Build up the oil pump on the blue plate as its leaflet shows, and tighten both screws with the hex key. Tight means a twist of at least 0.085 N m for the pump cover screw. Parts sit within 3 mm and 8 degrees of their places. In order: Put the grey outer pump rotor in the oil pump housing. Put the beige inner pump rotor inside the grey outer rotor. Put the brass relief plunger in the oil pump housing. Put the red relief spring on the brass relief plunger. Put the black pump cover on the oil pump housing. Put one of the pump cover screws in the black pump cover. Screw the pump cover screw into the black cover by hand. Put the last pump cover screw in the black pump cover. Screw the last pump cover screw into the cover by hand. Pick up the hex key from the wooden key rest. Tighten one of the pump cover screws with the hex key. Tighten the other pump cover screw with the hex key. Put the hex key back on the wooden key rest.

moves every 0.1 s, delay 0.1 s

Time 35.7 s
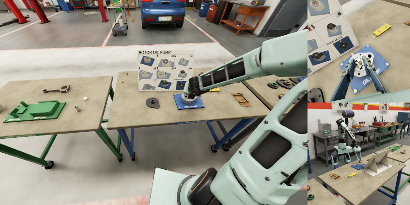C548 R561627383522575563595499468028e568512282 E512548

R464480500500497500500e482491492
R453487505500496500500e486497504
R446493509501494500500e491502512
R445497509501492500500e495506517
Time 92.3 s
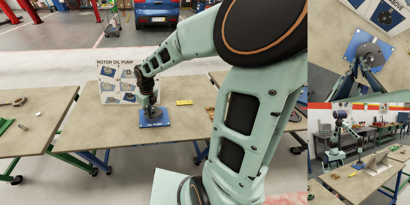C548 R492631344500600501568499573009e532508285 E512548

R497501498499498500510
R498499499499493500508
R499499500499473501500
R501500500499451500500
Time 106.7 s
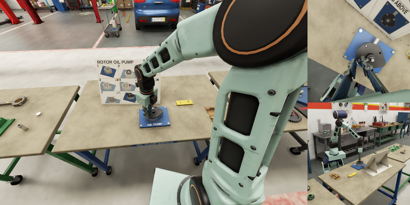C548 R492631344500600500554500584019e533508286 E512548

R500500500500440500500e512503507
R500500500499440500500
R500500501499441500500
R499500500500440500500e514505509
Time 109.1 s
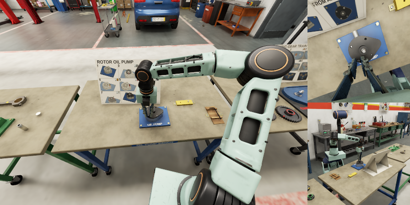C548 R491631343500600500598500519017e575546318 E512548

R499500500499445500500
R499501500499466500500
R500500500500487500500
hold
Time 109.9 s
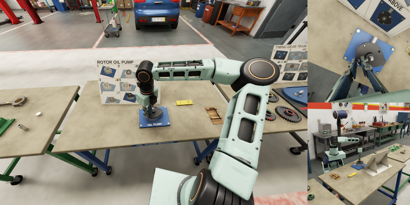C548 R491632343500600500568500573017e576552321 E512548

R500500500500547500500
R500500500501558500500e493478490
R500500500501560500500
R500500500500560501500
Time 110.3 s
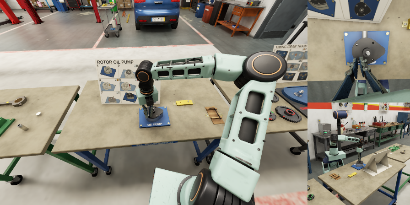C548 R491632343500600500599500511009e573543317 E512548

R500500500500559500500e489476487
R500500500501560500500
R501500500501560500500e486476485
R501500500501559500500
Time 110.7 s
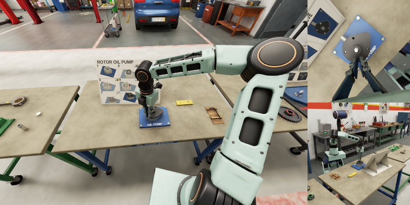C548 R491632343500600500571500430008e568532311 E512548

R501500500500559500500
R501500499500559500500e482478485
R501500499500560500500
R501500499500560500500
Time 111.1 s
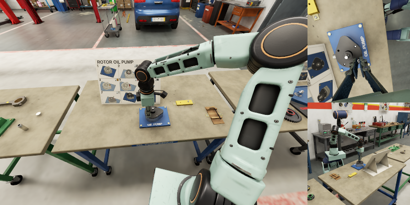C548 R491632344500600500501500400009e562525306 E512548

R501500499500560499500e479483484
R501500499500559499500
R501500498500560500500
R501500498501559500500e481487486
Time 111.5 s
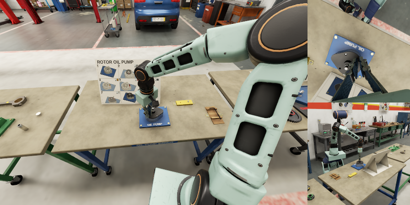C548 R491631344500600500422500437008e553517299 E512548

R501500498500560500500
R500500498500559500500
R500499498500560500500
R500499498500559500500e485494490
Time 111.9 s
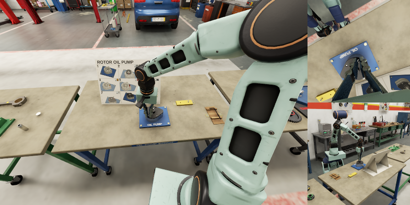C548 R492632344499600500402499522009e545512293 E512548

R500499498500559500500
R500499498500559500500
R500499499500559500500
R500499499500560500500
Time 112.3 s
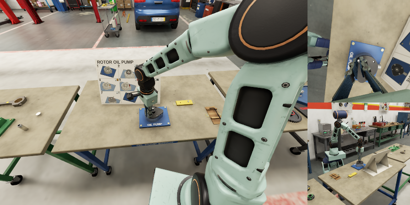C548 R492632344500600500466500594009e537509288 E512548

R500499499500559500500
R500499499500560500500e492498495
R500499499500555500500
R500499499500535500500
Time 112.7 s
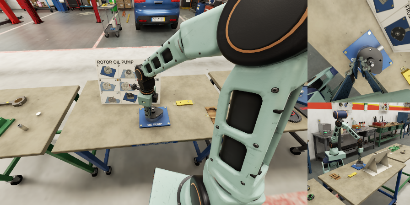C548 R492632344500600500551500586008e533508286 E512548

R500499499500513500500
hold
hold
R500499499500499500510
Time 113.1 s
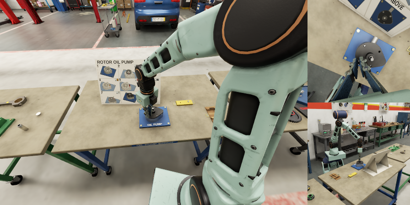C548 R492632344500600500568500573008e532508285 E512548

R500499499500500500508
hold
hold
R500500501500495500500
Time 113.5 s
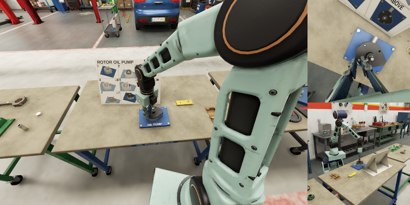C548 R492631344500600500568500573017e532508285 E512548

R500500500500475500500
R500499500500453500500
R500500500499442500500
R500500500500440499500e512504508
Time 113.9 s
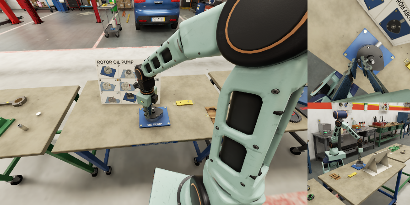C548 R492631344500600500537500593017e534508286 E512548

R500500500500441500500
R500500500500440500500
R500500500499440500500
R500500500499440500500e515505510
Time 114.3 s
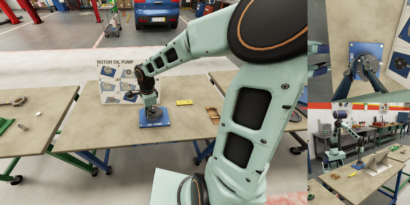C548 R492631344500600500441500581017e540510290 E512548

R500500500500440500500
R500500500500440500500e517508511
R500501499499441499500
R500501500499441499500e519511514
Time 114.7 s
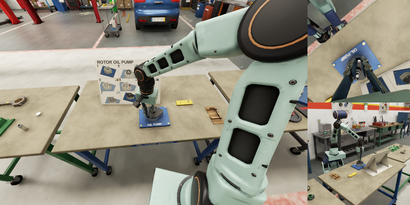C548 R492631344500600500401500515017e545512293 E512548

R499500501500441500500
R500500501500440500500
R500500500499440500500e522515516
R500500500499441499500
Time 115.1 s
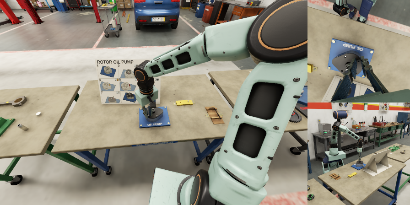C548 R492631343500600500434500425017e556519300 E512548

R501500500500440499500e521519517
R500500499500440500500
R500501500499441500500
R500501500499441499500e517524518
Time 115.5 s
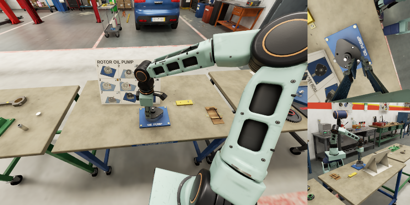C548 R491631343500600500507500400017e563525306 E512548

R499500500500440499500
R500500500500440499500
R500500500500441499500e514525515
R500500500499441499500
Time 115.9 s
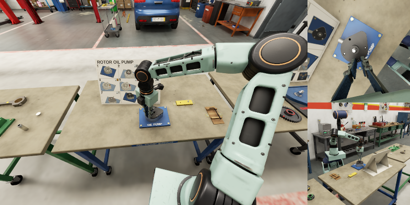C548 R491631343500600500583500444017e570535312 E512548

R500501500499440499500
R499501500499440500500e509525512
R500500500499441500500
R501500500500445499500e506522510
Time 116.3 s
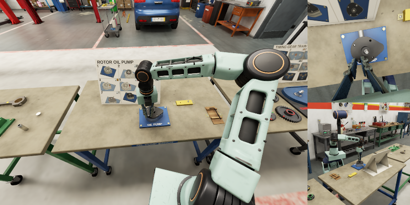C548 R491631343500600500592500539017e575548319 E512548

R500500500500465499500
R499500500500487500500
hold
hold
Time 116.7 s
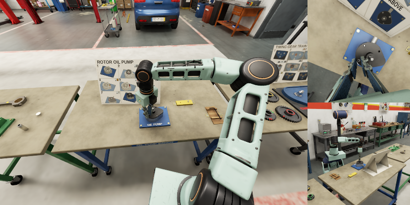C548 R491631343500600500567500574017e576552321 E512548

R500500500500500500483
hold
hold
hold
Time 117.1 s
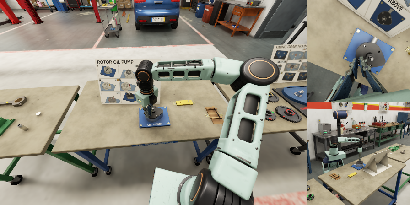C548 R491631343500600500567500574009e576552321 E512548

R500500499500505500500
R500501499500525500500
R500501499500546500500e496483493
R500501499500555501500
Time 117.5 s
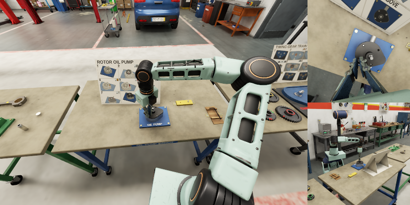C548 R491631343500600500578500562008e575550320 E512548

R500501499500557501500e493478489
R500501499500559500500
R500501499500559500500e489477488
R501501500501559500500
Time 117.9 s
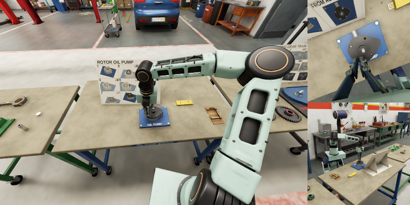C548 R491632343500600500596500472008e571538314 E512548

R501501500500558500500
R501501499500558500500e485478486
R501501499500558500500
R501501499500558500500
